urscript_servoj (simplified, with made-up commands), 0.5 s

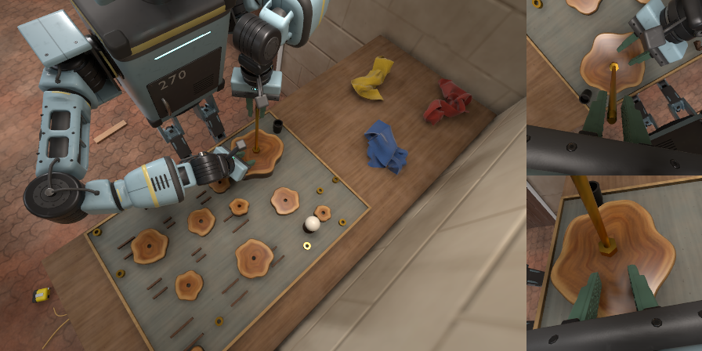R joints 100 37 -100 112 -74 39 -38, 395 0 68, -11 70 -70, 99 16 1, 36. L joints 139 22 -100 107 -61 85 35, 384 47 264, 1 0 -100, -72 -70 -1, 20. Torso joints 477. Base. Camera 706 -228 794, -29 29 -91, 64 76 4
right: servoj([1.7499, 0.6502, -1.7540, 1.9486, -1.2953, 0.6738, -0.6650])
right: rq_move(172)
left: servoj([2.4287, 0.3755, -1.7368, 1.8605, -1.0673, 1.4775, 0.6175])
left: rq_move(208)
set_torso([0.477])
set_base([0.000, 0.000, 0.0000])

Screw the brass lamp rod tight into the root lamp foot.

right: servoj([1.7587, 0.6509, -1.7607, 1.9550, -1.3085, 0.6753, -0.6504])
right: rq_move(171)
left: servoj([2.6066, 0.3282, -1.9231, 1.8566, -0.9302, 1.3432, 1.6698])
set_torso([0.475])
